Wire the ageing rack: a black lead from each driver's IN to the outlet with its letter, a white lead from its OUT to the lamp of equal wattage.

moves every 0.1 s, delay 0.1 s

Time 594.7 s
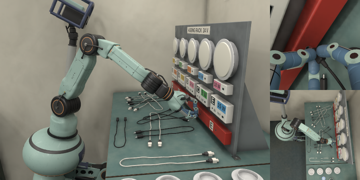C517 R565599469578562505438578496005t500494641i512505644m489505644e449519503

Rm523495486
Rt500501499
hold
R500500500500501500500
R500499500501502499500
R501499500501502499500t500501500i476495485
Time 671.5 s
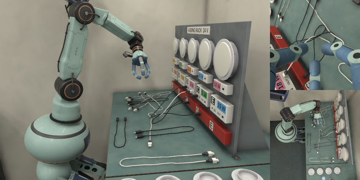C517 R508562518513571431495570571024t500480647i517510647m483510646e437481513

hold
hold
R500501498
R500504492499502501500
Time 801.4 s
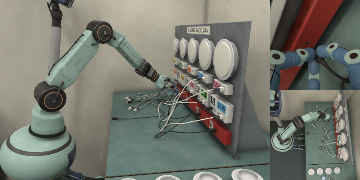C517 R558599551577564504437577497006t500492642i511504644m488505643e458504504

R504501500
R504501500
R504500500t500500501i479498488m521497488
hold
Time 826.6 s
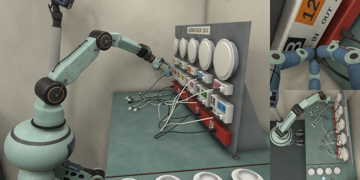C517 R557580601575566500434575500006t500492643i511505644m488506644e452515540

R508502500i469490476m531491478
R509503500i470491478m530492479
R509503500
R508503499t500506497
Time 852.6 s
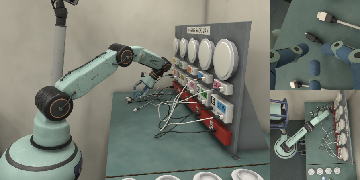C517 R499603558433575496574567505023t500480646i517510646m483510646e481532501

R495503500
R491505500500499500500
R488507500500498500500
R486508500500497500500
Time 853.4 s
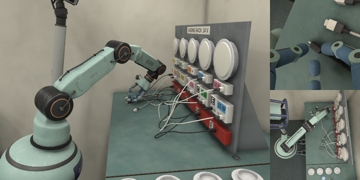C517 R491608557434574494574567507023t500480646i517510646m483510646e478527501

R493506500
R497506500
R499505500
R499504500
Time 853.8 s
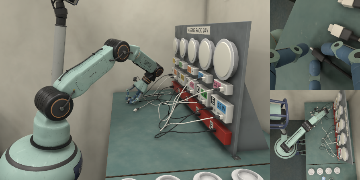C517 R487611557434574494574567507023t500480646i517510646m483510646e477526501

R500503500
Ri500502501
R499502500m499503501
R499502500i500503501
Rm500503501
Rt500504498i495499498m505499498
Rt500510496i487495494m512495494
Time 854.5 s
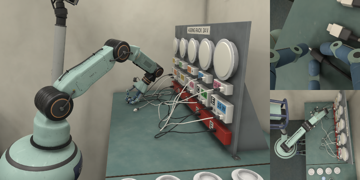C517 R487611557434575494574567507022t500480646i517508646m483508646e477526501

Rt500516493i480491489m519491489
R500500500t500513494i483491490m517491490
Rt500507497i486494492m515494492
Rt500504498i485494492m516495492
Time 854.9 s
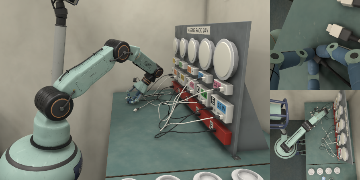C517 R487612557434574494574567507006t500492642i512504643m488504643e477526501

R500501500i483494491m517494491
R500502500t500505497
R500502500i483495490m518495490
R500503500
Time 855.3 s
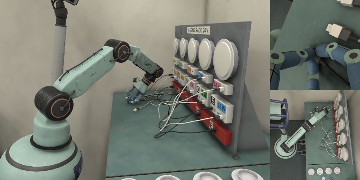C517 R487612557434574494574567507006t500491642i511503644m488503644e477527501

R500504500
hold
R500504500
hold
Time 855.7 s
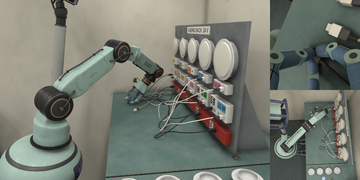C517 R487612557433574494574567507006t500491642i511503644m488503644e477527502

R499504500
Rt500505498i482496490
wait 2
R499502500i482497490m519496490
R499498500
R500494500
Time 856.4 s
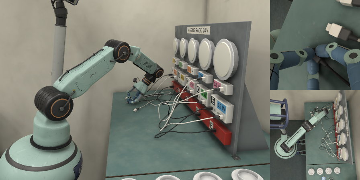C517 R487612557433574494574567507006t500491642i511503644m488503644e477527501

R501489500m520496489
R502485500
R503483500i482496489
R504483500
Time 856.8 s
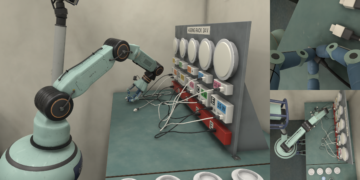C517 R488607557434575494574567507006t500492642i511504644m488504644e476524500

R504485500t500503499i481496489m520496488
R503490500
R501495500m521496488
hold
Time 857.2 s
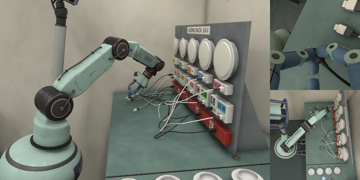C517 R489601557434575494574567507006t500492642i511504644m488504644e476523500

Rt500502499
hold
R502496500
R504487500502501498500
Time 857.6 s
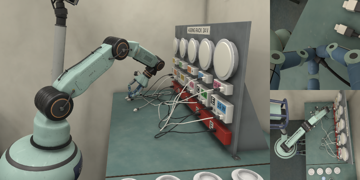C517 R489600557434574494574567507006t500492642i511504644m488504644e476523500

R506480500504505497500
R505477498506510497500m522496487
R504477498508516498500
R503479497509521499500t500501499i480497488
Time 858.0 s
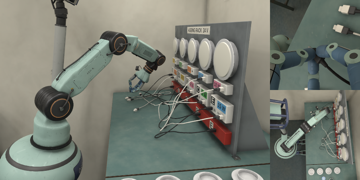C517 R492591557437577510577563502006t500492642i511504644m488504644e474513492

R502481497509524500500
R502483498508525500500
R501486498507526500500t500501500
R501488498506527501500
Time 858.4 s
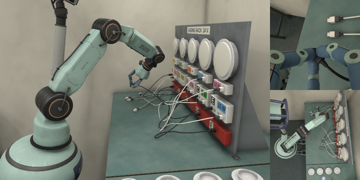C517 R493583557447574542574565480006t500492642i511504644m488504644e467500478

R502490497506527501500
R502491498505527501500
R502492499504527501500m523497486
R503493499503527501500
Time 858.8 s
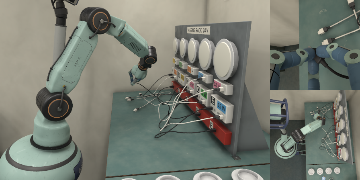C517 R494579557468569565559568457006t500492642i511504644m488504644e458490468

R504494499503527502500i479497488
R505495499503527502500m522497487
R507496499502528501500t500500501
R508496500501528502500
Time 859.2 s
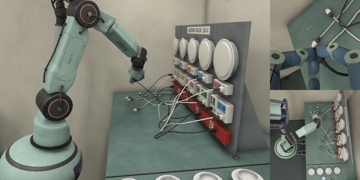C517 R497577557492566575538572442006t500492642i511504644m488504644e451486463

R510497500501527502500
R512498500501527503500
R513499500500527503500
R513499501499526503500
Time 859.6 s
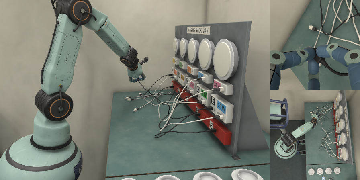C517 R504576557524565572505573432006t500492643i511504644m488504644e443482459

R515499502500525503500
R517500501500524503500
R519501501501524503500
R520501502503525502500t500499500
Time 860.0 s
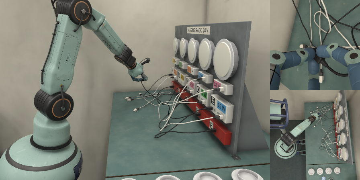C517 R512576558545568558475572436006t500492643i511505644m488504644e444483462

R523501502503526500500
R526501503503528500500
R527502503503528501500
R529503503503528501500m523497487
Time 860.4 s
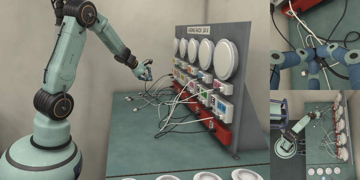C517 R523577558564566539451574454006t500491642i511504644m488504644e448486470

R532504502503528501500
R534504503503527501500
R536503503503526501500
R537503503504523500500m523498487
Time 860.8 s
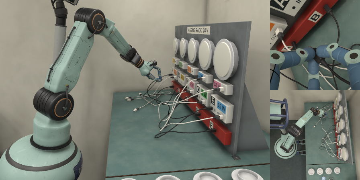C517 R538579559573567513436574482006t500491642i511504644m488504644e455495484

R537503502504518499500t500499501i479498488
R535503501503512498500
R530502501503507497500
R523500501502503497500
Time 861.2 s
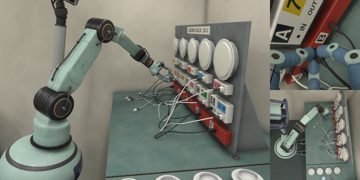C517 R553580560576565501435576499007t500491643i511505644m488504644e462504492

R515499501501502498500
R506500500
hold
hold
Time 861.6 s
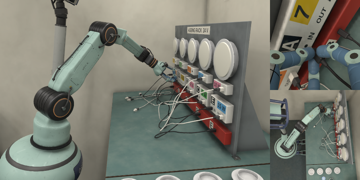C517 R557580560577564500436577501007t500491643i511505644m488504644e464506494

hold
hold
R500500501500499501500
R501500502499498501500
R501500502499498502500
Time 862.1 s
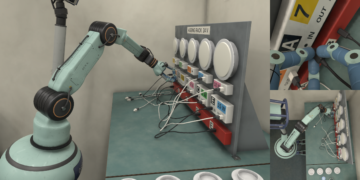C517 R557580561576564501436576500007t500491643i511505644m488504644e464505493

R501500502499499502500
R503500501
R504500501
R504500500
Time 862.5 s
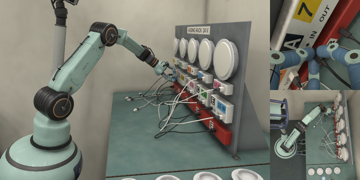C517 R558580562575566501434575498007t500491643i511505644m488504644e464506494

R504500500
R504500500
R504500500
Ri479498489m522497487
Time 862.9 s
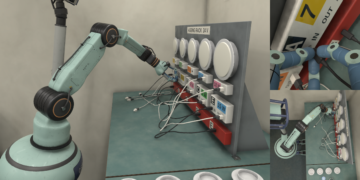C517 R559580562575566501434575498007t500491643i511505644m489505644e465507494

Rm522497487
hold
hold
R504501500t500507496i470491479m530491477
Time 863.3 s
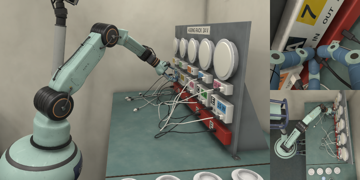C517 R560580562575566501434575498007t500491643i511506644m489505644e465507494

R506502499t500508495i469490476m532490475
R507502499
R508502499i469490477
R508502499t500506497i471491480m531492477
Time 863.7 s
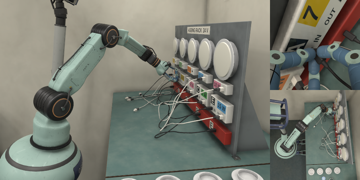C517 R561580562575566501434575498005t500493642i511505643m489505643e466508495

R508503499
hold
R506503499t500505498
hold
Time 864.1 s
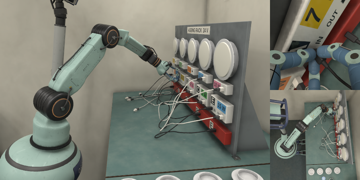C517 R562580562575566501434575498005t500493642i511506643m489505643e466509495

hold
R504502499t500502499i472493482m529493479
R502502500t500501499i473494483m528494480
R500501500t500499500i474495484m527494482
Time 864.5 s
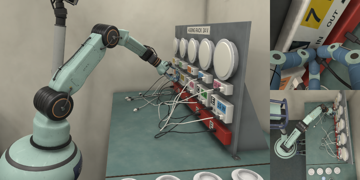C517 R562580562575566501434575498005t500493642i511506643m489505643e466508495

R499501500i475495485m527495482
R499501500m526495483
Ri476496486
Rt500500501m525496484
hold
Ri476497486
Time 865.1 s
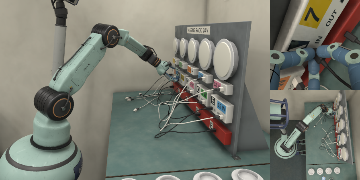C517 R561580562575566501434575498006t500491643i511505643m489505643e466508495

Ri477497487
Ri488497494m512496493
R499500500i499500500m501500500
Rt500498500i502501500m498501500
Rt500496500i503503500m497503500
Rt500490501i505505501m495505501
Rt500487502i507507502m493507502
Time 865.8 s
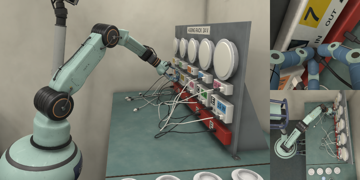C517 R561580562575566501434575498012t500489643i514506644m486506644e466508495

Rt500485503m495505502
Rt500485505i503503502m497503502
Rt500484505
R501498500t500483506m499501501
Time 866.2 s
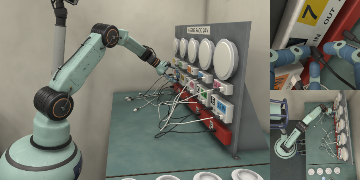C517 R560580562575566501434575498025t500483643i520512646m480511646e465508495

R501497500t500482506
Rt500482506
Rt500482506
Rt500482506
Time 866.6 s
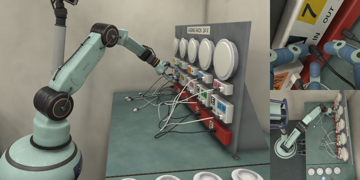C517 R559580562575566501434575498028t500480644i520512647m480512647e465507495

Rt500481506
R501496499500498500500t500495503i497498499m503498499
R494491498499495499500t500504499i489494495m511494495
R487487497498490498500t500512495i482489491m518489491
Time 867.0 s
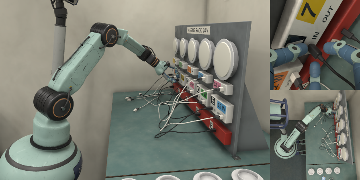C517 R559580562575566502434575497029t500478646i520512647m480512647e465507494

R479489497498485498500t500516493i482489490m518489490
R473489497498481498500t500497502i507504504m493504504
R468489496497477498500
R466490495497474498500m489508506
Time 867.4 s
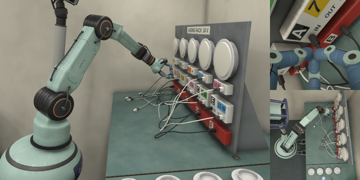C517 R551574561576564516439577482001t500489642i507503640m493503640e459497485

R464492494498472498500
R465495494498472499500
R467497495498474500500
R469498496498474499500
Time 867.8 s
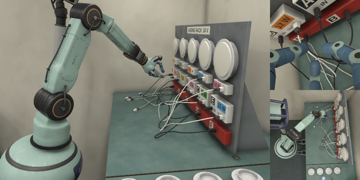C517 R535571559566562543455578457025t500479647i518510647m482510646e450487470

R471500497498475499500
R473502497499476500500
R474502498500477499500
R475503499501476497500
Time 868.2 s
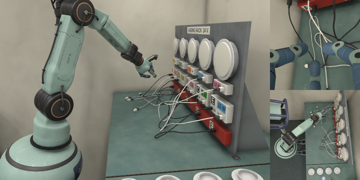C517 R521570557546563563476577441026t500479647i518511647m482510646e445483461

R475504501502474497500
R476505502501472498500
R477506502500471499500
R480507503500471501500
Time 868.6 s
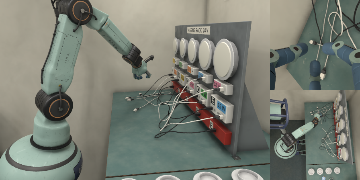C517 R509571558522560577503579438026t500479647i518511647m482510646e445483459

R483508504500472501500
R485510504499471501500
R487510505499472502500
R489510506498472502500
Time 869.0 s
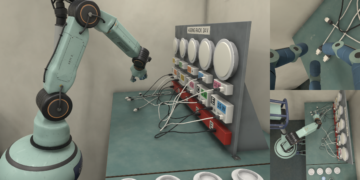C517 R500575559487560579529578445026t500479647i518511647m482510646e453487463

R491511508498471501500
R493512509498472501500
R495513509498472501500
R496513509497472500500
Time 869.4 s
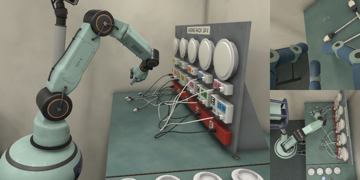C517 R494580561451562561550577461026t500479647i518511647m482510646e468499476

R498515510496472499500
R500516511496473498500
R502518512495473498500
R505520512494474497500
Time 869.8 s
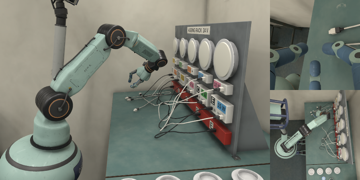C517 R493586564434566536563575479026t500479647i518511647m482510646e475511487

R508523512494476496500
R509522511495481495500
R511521509496487495500
R511519506498493496500
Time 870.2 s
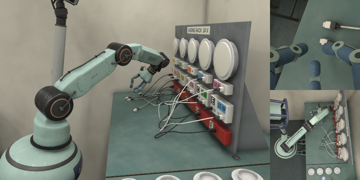C517 R495596568430572505572570497026t500479647i518511647m482510646e479533504

R510517504
R508511501
R504505500
hold
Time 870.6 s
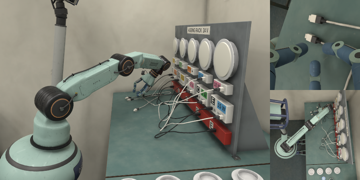C517 R499603570433574499574567500026t500479647i518511647m482510646e481545508

hold
hold
R496502501500497500500
R491504501500494500500
